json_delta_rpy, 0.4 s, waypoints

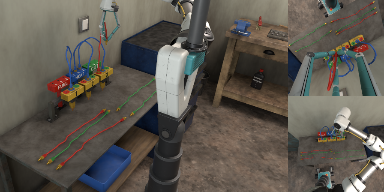R 516 -259 396, 1 8 -100, 86 52 5, 8, tips 0 -10 198, 9 5 198, -10 6 198. Base. Camera -290 876 929, 38 -76 -53, -87 -49 8

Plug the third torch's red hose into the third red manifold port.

{"arm": {"position": {"x": 104.1, "y": 61.9, "z": 23.7}, "rotation": {"roll": 13.8, "pitch": -3.8, "yaw": -30.0}, "grip": 0.12, "thumb": {"thumb_x": 0.0, "thumb_y": 18.2, "thumb_z": -7.0}, "index": {"index_x": -25.0, "index_y": -17.8, "index_z": -13.8}, "middle": {"middle_x": 28.4, "middle_y": -14.4, "middle_z": -13.9}}}
